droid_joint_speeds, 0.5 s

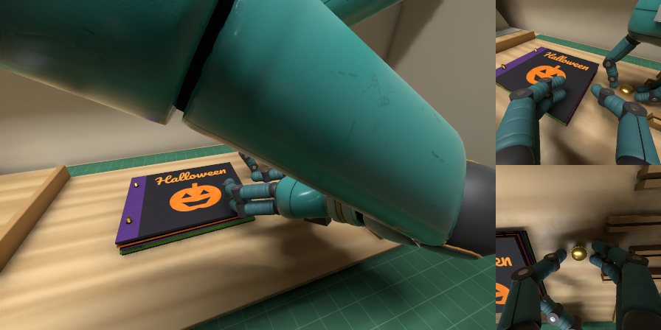R joints 95 49 -99 80 -81 64 -43, 531 -187 25, -1 0 -100, 2 -100 0, 35, tips 0 -26 146, 12 28 146, -12 24 146. L joints 97 -16 -108 65 -139 108 46, 450 -114 55, 83 43 -37, 45 -89 -2, 38, tips 0 28 146, 12 -27 147, -12 -27 146. Torso joints 471. Base. Head -19 30. Camera 192 -28 246, 82 -28 -50, -32 -95 0

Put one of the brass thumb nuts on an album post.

[0.00, 0.00, 0.00, 0.00, 0.00, 0.00, 0.00, 0.86, 0.000, 0.017, 0.000, 0.000, -0.011, 0.001, 0.000, -0.015, 0.001, 0.00, 0.00, 0.00, 0.00, 0.00, 0.00, 0.00, 0.70, 0.000, 0.000, 0.000, 0.000, 0.000, 0.000, 0.000, 0.000, 0.000, 0.000, 0.000, 0.000, 0.000, 0.00, 0.00]
